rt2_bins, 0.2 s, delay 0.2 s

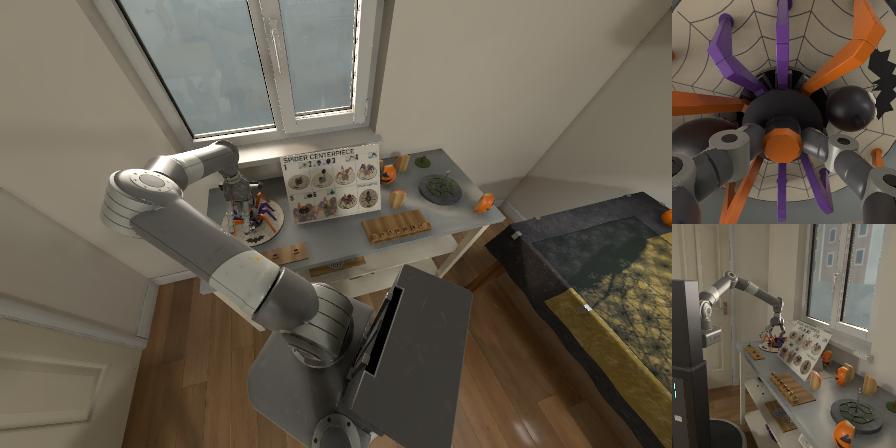R 601 -307 87, 0 0 -100, -45 89 0, 24, tips 0 -26 175, 30 126 156, 0 21 177, -30 126 155. Base. Head -63 53. Camera -26 90 828, 27 -54 -80, -89 -45 0

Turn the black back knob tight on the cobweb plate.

0 128 128 128 129 128 125 240 128 128 128 128 128 128 128 128 128 128 128 128 128 128 128 128 128
